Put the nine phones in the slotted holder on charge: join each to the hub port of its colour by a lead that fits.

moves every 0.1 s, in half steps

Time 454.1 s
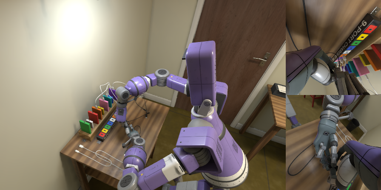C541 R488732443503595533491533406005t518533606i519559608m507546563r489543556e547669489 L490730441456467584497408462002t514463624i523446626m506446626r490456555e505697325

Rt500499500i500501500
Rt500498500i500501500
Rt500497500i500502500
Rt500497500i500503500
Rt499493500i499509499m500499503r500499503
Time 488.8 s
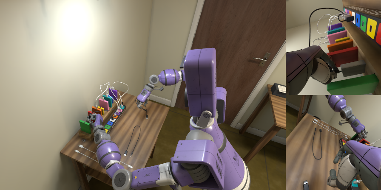C541 R519732479497600498433496426010t517530606i518565608m506543574r490540566e606669501 L432726440415530544461521410000t514456622i523442626m505447625r490457556e498702334

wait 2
L495536491
L493536490
L490538488
hold
L494540487
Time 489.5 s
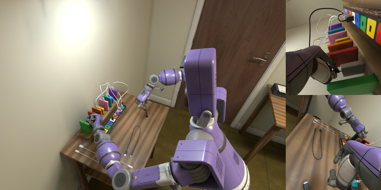C541 R520732479497600498433496426010t517530606i518565608m506543574r490540566e606669501 L432726440415530544461521410000t514456622i523442626m505447625r490457556e498702334

L496538487
L499538490
hold
L498540494
L495540495
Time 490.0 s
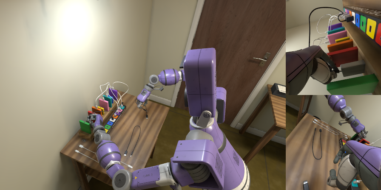C541 R519732479497600498433496426010t517530606i518565608m506543574r490540566e606669501 L432726440415530544461521410000t513456622i523442626m505446625r490457556e498703333

L492538494
L492538492
hold
L495538491
hold
hold
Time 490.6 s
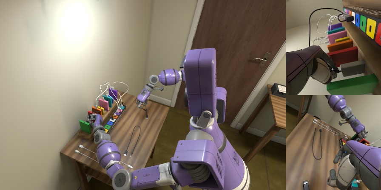C541 R519732479497600498433496426010t517530606i518565608m506543574r490540566e606669501 L432726440415530544461521410000t513456622i523442626m505446625r490457556e498703334

L496528493t507466479i496526488m499520488
L496518493t506471484i497523490m500517490
L496512493t505475488i497520492m500515492
L496506495t505477489i498520492m500514492
L495504497t504484493i500516494m502510494r500501502
